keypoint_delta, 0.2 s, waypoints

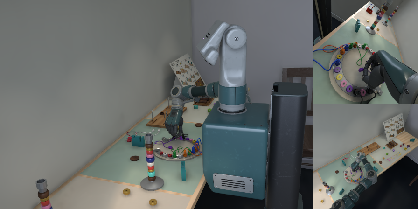R 69 652 1421, 10 99 -5, -49 0 -87, 0, tips 18 39 106, 20 49 107, 7 44 67, -10 40 59, -21 40 54. Base. Camera 699, -2 32 95, 100 6 0

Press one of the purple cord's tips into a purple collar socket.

R558483488406487556402487547t503519487i504483486m500500497r500501497l500501498 B500500500
